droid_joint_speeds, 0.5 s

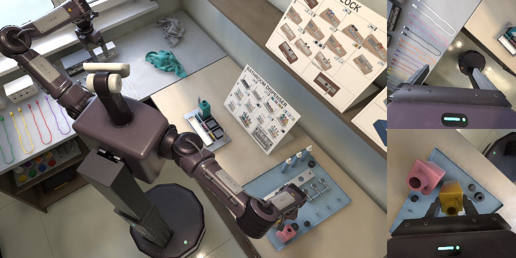R joints 82 115 -125 93 -48 2 -121, 145 -609 888, 0 0 -100, -15 99 0, 51. L joints -2 136 1 104 -75 44 111, 398 442 1272, 0 0 -100, 0 -100 0, 110. Torso joints 858. Base. Camera -271 -475 2190, 44 28 -86, 44 -89 -6

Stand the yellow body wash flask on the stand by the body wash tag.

[0.07, 0.15, 0.25, 0.33, -0.32, -0.19, 0.46, 0.62, -0.01, -0.01, 0.00, 0.01, 0.01, -0.02, 0.01, 0.00, 0.007, 0.000, 0.000, 0.000]
